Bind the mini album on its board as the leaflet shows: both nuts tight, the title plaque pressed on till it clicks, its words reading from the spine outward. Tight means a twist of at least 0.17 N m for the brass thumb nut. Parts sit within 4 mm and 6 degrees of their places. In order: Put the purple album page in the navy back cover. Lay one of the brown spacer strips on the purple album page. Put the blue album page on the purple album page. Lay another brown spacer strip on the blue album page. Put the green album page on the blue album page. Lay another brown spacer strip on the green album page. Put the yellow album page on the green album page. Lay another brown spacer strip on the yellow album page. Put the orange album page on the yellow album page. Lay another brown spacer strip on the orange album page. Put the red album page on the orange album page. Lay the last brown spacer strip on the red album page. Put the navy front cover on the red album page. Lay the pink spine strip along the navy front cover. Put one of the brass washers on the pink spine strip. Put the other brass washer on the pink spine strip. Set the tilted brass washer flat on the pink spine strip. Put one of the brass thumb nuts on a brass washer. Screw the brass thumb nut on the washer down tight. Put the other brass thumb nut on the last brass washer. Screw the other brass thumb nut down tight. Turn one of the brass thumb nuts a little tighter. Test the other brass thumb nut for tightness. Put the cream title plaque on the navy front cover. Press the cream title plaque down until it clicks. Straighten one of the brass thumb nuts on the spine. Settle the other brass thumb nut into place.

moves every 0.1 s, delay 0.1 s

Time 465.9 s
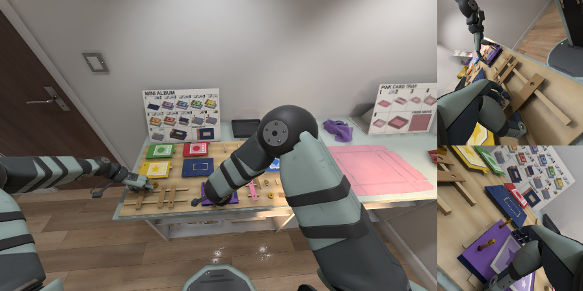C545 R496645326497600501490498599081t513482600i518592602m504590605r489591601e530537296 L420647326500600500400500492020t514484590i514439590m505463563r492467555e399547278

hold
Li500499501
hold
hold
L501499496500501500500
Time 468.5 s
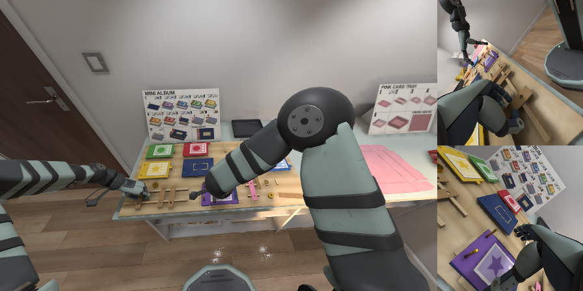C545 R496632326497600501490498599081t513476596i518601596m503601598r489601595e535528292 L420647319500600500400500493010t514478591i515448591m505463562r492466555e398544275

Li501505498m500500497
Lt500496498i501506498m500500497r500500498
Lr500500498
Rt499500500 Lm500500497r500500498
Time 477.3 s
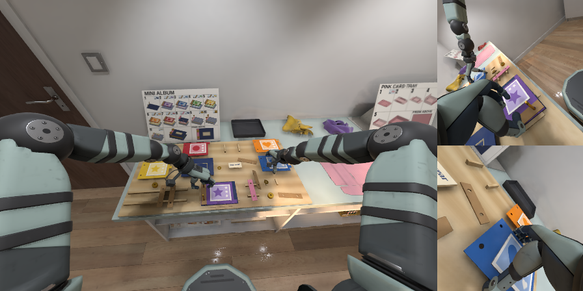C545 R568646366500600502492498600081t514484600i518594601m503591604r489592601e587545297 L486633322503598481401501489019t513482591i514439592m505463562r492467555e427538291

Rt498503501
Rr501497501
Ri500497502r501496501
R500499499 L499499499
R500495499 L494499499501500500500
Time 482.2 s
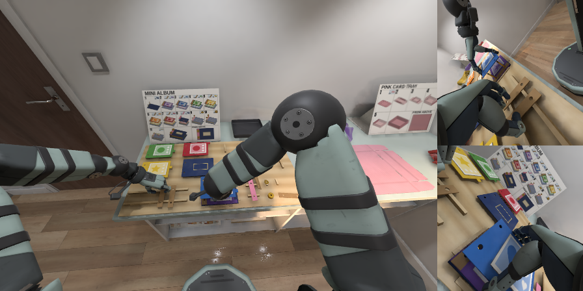C545 R497635327499600503489497599081t513482600i518593602m504589605r489590602e533529291 L442640321500600500400500492019t513482591i514439592m505463562r492467555e405537278

R501505499 L501514497
R501507499 L501509498
R501508499m499496501r501497501 L501504499
R501509499
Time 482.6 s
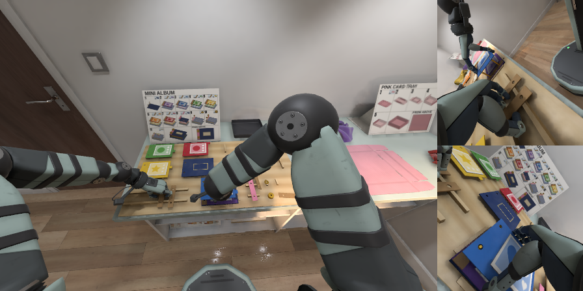C545 R497637327499600503488497599081t513482600i518593602m504589605r489590602e532530292 L442646320500600500400500492019t513482591i514439592m505463562r492467555e405541280

R501513499
R501516499e498516510
R501513499e501515510
R501507499e503511508
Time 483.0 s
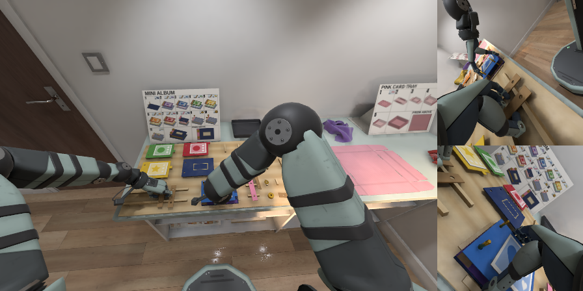C545 R497644327499600503488497599081t513482600i518593602m503589606r490591602e531535295 L442646320500600500400500492019t513482591i514439592m505463562r492467555e405541280

R501503499
hold
hold
hold
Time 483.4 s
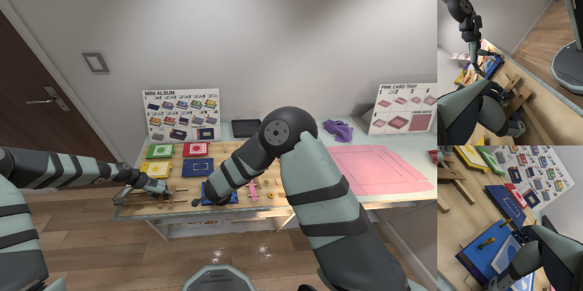C545 R497645327499600503488497599081t513482600i518593602m503589606r490591602e531538297 L442646320500600500400500492019t513482591i514439592m505463562r492467555e405541281

R501499499t497503501i500499501m501497501r500497501 Lt500499500i500502500
Rt500501500i500499500m500499500r500499500 Lt501495500i501505500
R500498499t500499500i500500499m500501500r500501500 Li501505500
R500497499i500501499 Li501505500
R501492499t500499499m500501499r500501499 Li500505500
R501486499t499499499i500502499m500501499r500501499 Lt500499500i500505500
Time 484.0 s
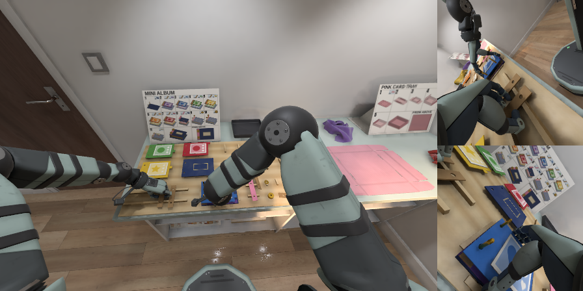C545 R496645327499600503488497599081t513480599i518594601m503591606r489592602e531538297 L442646320500600500400500492012t514478591i515444592m505463562r492467555e405541280

R501478499t500498498i500503498m500503498r500503498 Lt500498500i500505500
R501471499t500494496i500506496m500509495r500508495 Lt500500499i500501499
R501475499t498497498m500510494r500508495 Lt500499498i501503498m500500499
R501483499t500499499r500507495 Lt500497498i501504498m500500497r500500498
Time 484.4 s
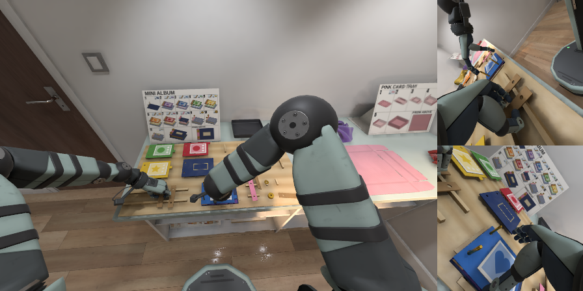C545 R496635327499600503488497599081t513478597i518597599m503594603r489595599e534531294 L442646320500600500400500492010t514478591i515447592m505463562r492467555e405541280

R501491499 Li501504498
Lt501495499i501505498m500500497r500500497
Lt500495498m500500497
Lr500500498
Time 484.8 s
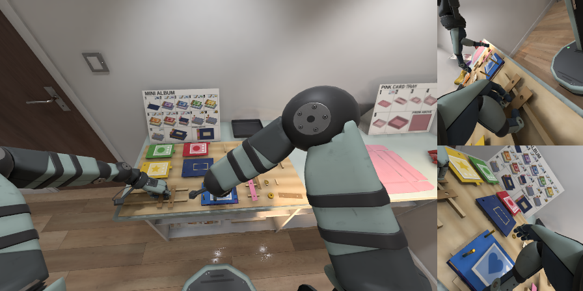C545 R496631327499600503488497599081t513477596i518601597m503601599r489602595e536527292 L442646320500600500400500492010t514477591i515447592m505463560r492466553e405541281

R502500500 L501499499i500506498m500500497r500500498
R506500501 L501495499
R513500503500501499500 L501489499t500496498m500500498r500500498
R524500506 L501481499i501506497m500500498r500500498
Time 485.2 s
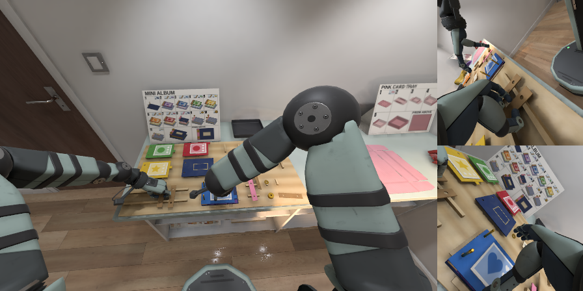C545 R498631327499600503488497599081t513477596i518601597m503602599r489602595e537527292 L442646320500600500400500492009t515477591i515447592m505463556r492466550e405541280

R534500510500502498500 L504474499
R542501513500503497500 L514475500499500500500
R547501515500503497500 L526480501498500500500m500499498r500499499
R550501516500503497500 L538489502498501500500e515496509
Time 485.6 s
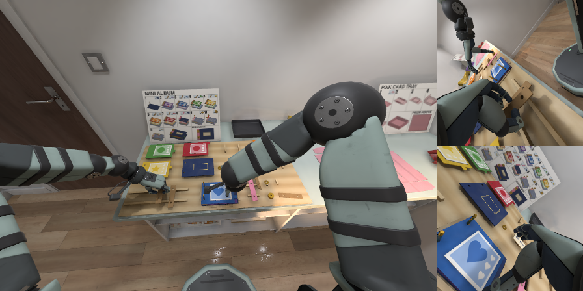C545 R511632332502600502491498600081t513477596i518601597m503602599r489602595e546526294 L445636320501600500400501492009t515477591i515447592m505463554r492466549e407534277

R550501515500503497500 L548497504498501500500e519502516
R547501515500503497500 L551500504498500500500e523505519
R543501514500502497500 L551500503498500500500r500499499e526505519
R535500510500502498500 L548500502498500500500
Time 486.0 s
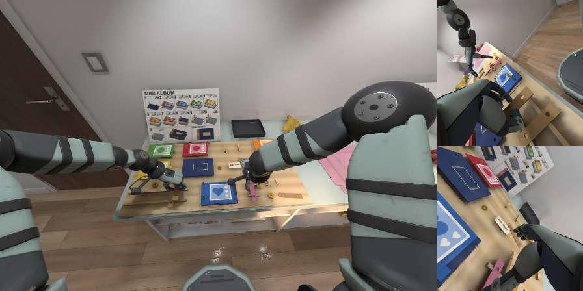C545 R532632339507600502496498600081t513477596i518601597m503602599r489602595e562527294 L463634321500600496400500493010t515477591i515447592m505462552r492465548e414533282

R525500507 L542501502498500500500
R516500504500501499500 L532501501
R510500502500501499500 L523500501
R506499501 L514499500500500499500
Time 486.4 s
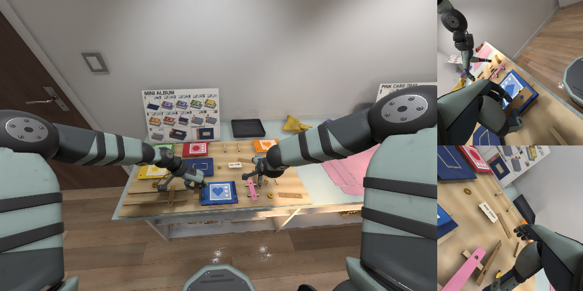C545 R544633343509600501498499600081t513477596i518601597m503602599r489602595e570527292 L481634322500600493400500493010t515477591i515447592m505462552r492465547e425535288

R504499501 L509499500
R503499500 L506500500
L504500500
R501499499 L502500499500500500500
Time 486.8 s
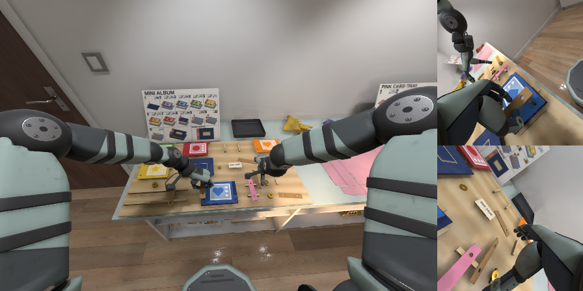C545 R546632344510600501498499600081t513477596i518601597m503602599r489602595e572527292 L487634323501600493400500493010t515477591i515447592m505462552r492465547e428536290

L501499499
L501499499
hold
hold
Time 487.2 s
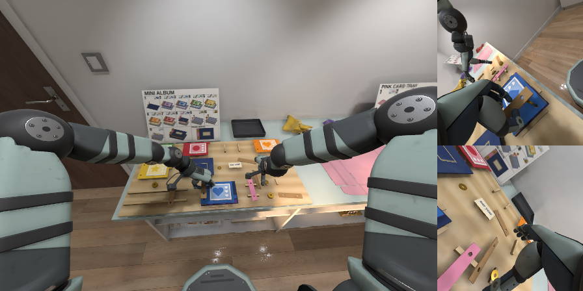C545 R547632344510600501498499600081t513477596i518601597m503602599r489602595e573527292 L488634323501600493400500493010t515477591i515447592m505462552r492465547e428536290

hold
hold
hold
R499499499 L499500499
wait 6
R500504499500500499500 L499500498
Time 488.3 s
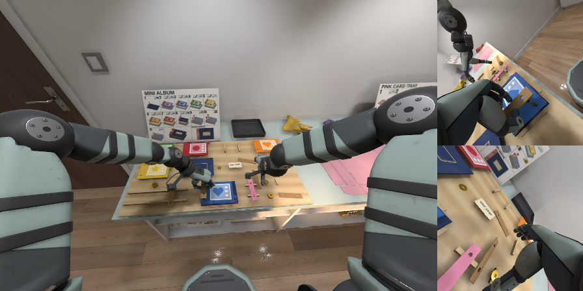C545 R546632344510600501498499600081t513477596i518601597m503602599r489602595e572527292 L487634323501600493400500493010t515477591i515447592m505462552r492465547e428536290

R499509499 L498500498501499499500
R499516499500498498500 L497500498
R499521498500497498500 L497500498501499499500
R499522498e498517513 L499501499
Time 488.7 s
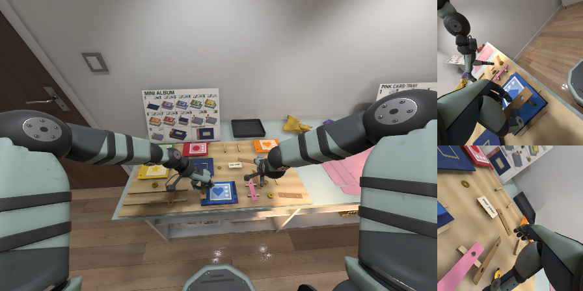C545 R546637344512599501497499600081t513477596i518601597m503602599r489602595e571530295 L487634323502600494400501492010t515477591i515447592m505462552r492465547e427536290

R500519499500500499500e499517512 L500503499
R500514499e498513509 L500505499
R500510499e498509506 L500507499
R500505499 L500508498
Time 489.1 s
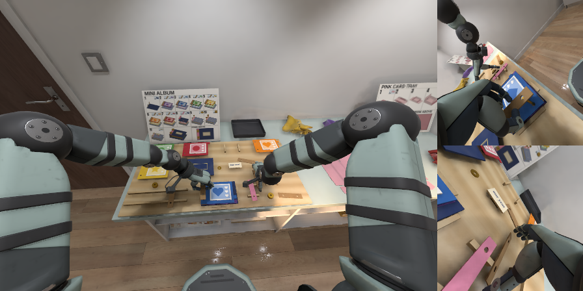C545 R546645343513599501496499600081t513477596i518601597m503602599r489602595e569537299 L486636323502600494400502492010t515477591i515447592m505462552r492465547e427537290

L500510498
L500514499
L500518499
L500515499
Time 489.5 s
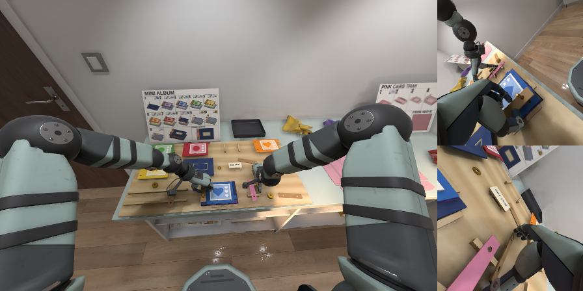C545 R546647344513599501496499600081t513477596i518601597m503602599r489602595e569538300 L487641323502600494400502492010t515477591i515447592m505462552r492465547e428540293

L500509499
hold
hold
hold
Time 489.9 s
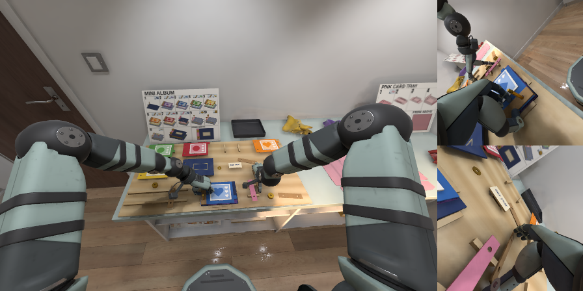C545 R546647343513599501496499600081t513477596i518601597m503602599r489602595e569538300 L487646322502600494400502492010t515477591i515447592m505462552r492465547e428544294

Rt499504503i500498502m501495503r500497502 Lt500498499i501503499
Rt499505503i500494504m501494503r500496503 Lt500499500i500501500
Rt500505503i500496503m500494503r500496503 L500498499t500501500i500499500
Rt500504502i500495503m500495503r500496503 L500497499
